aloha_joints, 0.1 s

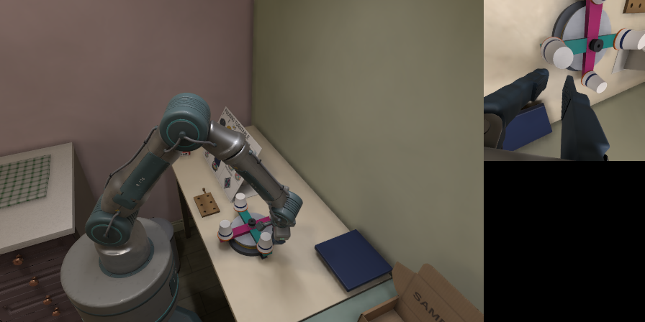R joints 9 32 112 38 43 -31, 542 22 158, 6 41 -91, 13 90 42, 28. Torso joints 212. Base. Camera 305 -670 1022, 13 78 -61, 99 -16 0
[0.161, 0.552, 1.955, 0.659, 0.754, -0.536, 0.31, 0.212, 0.000, 0.000, 0.000]

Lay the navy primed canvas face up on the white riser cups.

[0.225, 0.599, 1.950, 0.853, 0.760, -0.636, 0.31, 0.212, 0.000, 0.000, 0.000]
